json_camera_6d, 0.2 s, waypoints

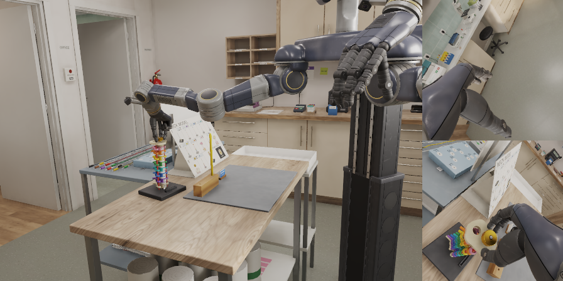R -225 -13 1466, 4 98 21, 33 -21 92, 39, tips 15 20 125, 24 74 126, 6 74 126, -10 39 65, -21 39 59. L 260 -76 575, 4 97 23, 92 -12 38, 96, tips 15 12 123, 21 -106 124, 4 -106 125, -13 -107 122, -28 -104 102. Base. Camera 565, -4 -97 -23
{"right": {"position": [-0.225, -0.013, 1.466], "rotation": [-0.944, -0.031, 0.329, 0.328, -0.215, 0.920], "gripper": 0.039, "thumb": [0.015, 0.020, 0.125], "index": [0.024, 0.074, 0.126], "middle": [0.006, 0.074, 0.126], "ring": [-0.010, 0.039, 0.065], "little": [-0.021, 0.039, 0.059]}, "left": {"position": [0.260, -0.076, 0.575], "rotation": [-0.400, -0.193, 0.896, 0.916, -0.125, 0.382], "gripper": 0.096, "thumb": [0.015, 0.012, 0.123], "index": [0.021, -0.106, 0.124], "middle": [0.004, -0.106, 0.125], "ring": [-0.013, -0.107, 0.122], "little": [-0.028, -0.104, 0.102]}, "base": [0.000, 0.000, 0.000]}

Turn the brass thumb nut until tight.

{"right": {"position": [-0.225, -0.014, 1.465], "rotation": [-0.997, 0.055, -0.046, -0.057, -0.219, 0.974], "gripper": 0.038, "thumb": [0.015, 0.019, 0.125], "index": [0.024, 0.075, 0.126], "middle": [0.006, 0.074, 0.126], "ring": [-0.010, 0.040, 0.066], "little": [-0.021, 0.039, 0.059]}, "left": {"position": [0.261, -0.075, 0.574], "rotation": [-0.400, -0.194, 0.896, 0.916, -0.123, 0.382], "gripper": 0.096, "thumb": [0.015, 0.012, 0.123], "index": [0.021, -0.106, 0.124], "middle": [0.004, -0.106, 0.125], "ring": [-0.013, -0.107, 0.122], "little": [-0.028, -0.104, 0.102]}, "base": [0.000, 0.000, 0.000]}
